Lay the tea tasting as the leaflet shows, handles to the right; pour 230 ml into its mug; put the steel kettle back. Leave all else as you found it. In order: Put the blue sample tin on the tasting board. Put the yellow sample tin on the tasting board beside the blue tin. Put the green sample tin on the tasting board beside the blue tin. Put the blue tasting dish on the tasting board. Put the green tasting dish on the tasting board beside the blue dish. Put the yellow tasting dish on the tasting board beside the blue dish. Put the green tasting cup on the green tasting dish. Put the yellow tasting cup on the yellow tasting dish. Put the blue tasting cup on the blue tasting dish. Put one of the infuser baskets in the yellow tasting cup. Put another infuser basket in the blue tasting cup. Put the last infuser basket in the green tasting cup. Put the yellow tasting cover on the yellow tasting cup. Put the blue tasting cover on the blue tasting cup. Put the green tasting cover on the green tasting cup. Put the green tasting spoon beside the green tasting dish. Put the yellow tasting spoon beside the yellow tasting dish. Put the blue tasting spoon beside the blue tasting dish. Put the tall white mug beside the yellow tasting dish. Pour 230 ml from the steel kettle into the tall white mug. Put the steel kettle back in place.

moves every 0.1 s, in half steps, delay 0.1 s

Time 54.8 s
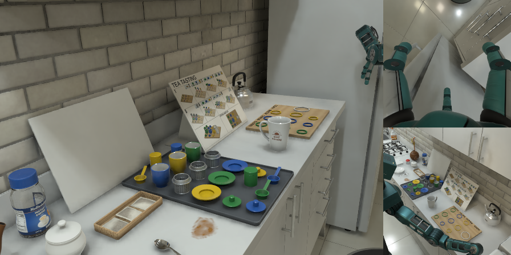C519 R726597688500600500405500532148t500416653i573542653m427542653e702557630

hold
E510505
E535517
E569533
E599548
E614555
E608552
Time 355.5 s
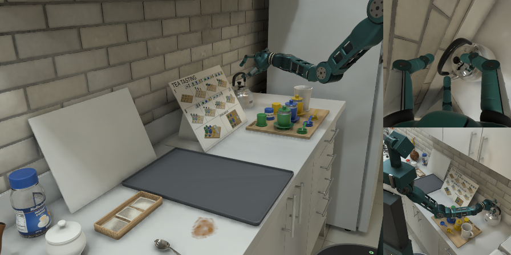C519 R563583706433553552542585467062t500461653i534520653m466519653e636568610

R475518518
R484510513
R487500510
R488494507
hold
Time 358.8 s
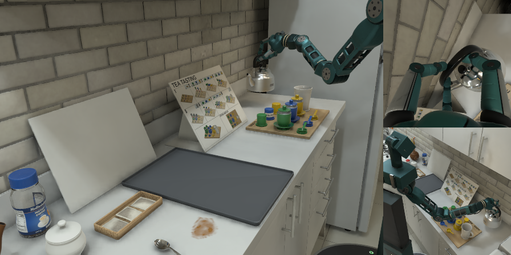C519 R587561710440554559538584463042t500491648i535520652m466520652e644570611

R587450481502512499500
R588456479503510501500
R588460477501510502500
R586464473500510500500
R587466470500510500500
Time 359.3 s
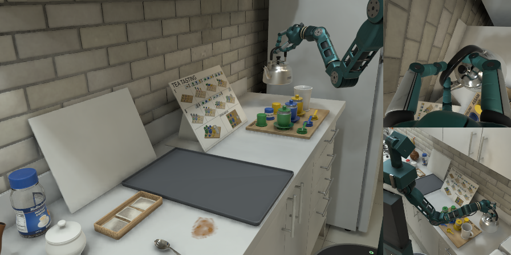C519 R609552705446553565535585459042t500491648i535520652m466520652e653574608

R589472470502510499500
R588476468502510499500
R590480465500510500500
R589484463500510500500
R588488462500510500500
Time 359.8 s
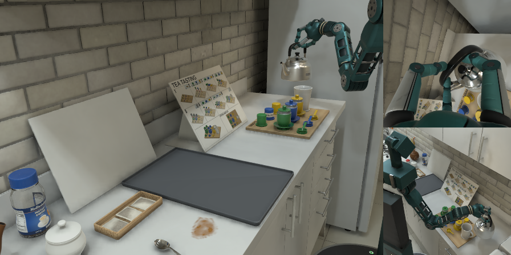C519 R631547698452553569531585456042t500491648i535520652m466520652e662578603

R587494460500510500500
R585498459500510500500
R585506459500510500500
R574524463500508500500
R561548470500506500500
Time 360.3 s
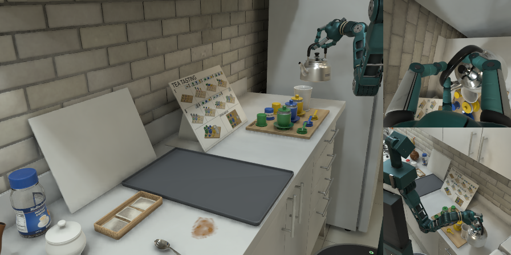C519 R653549688458553574527585454042t500491648i535520652m466520652e670581596

R539566479502504499500
R518570485503502497500
R495544487506500489500
R482508486511500479500
R478486483514500475500
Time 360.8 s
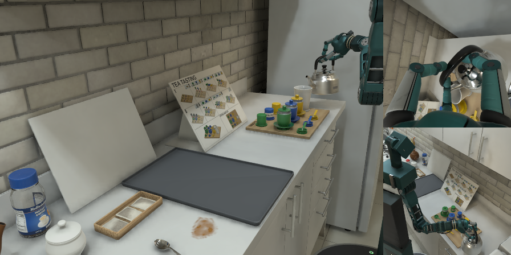C519 R659563684463553576530585456042t500491648i535520652m466520652e670587583

R480484482511500479500
R485486484509500484500
R489486489506500489500
R495492491505500492500
hold
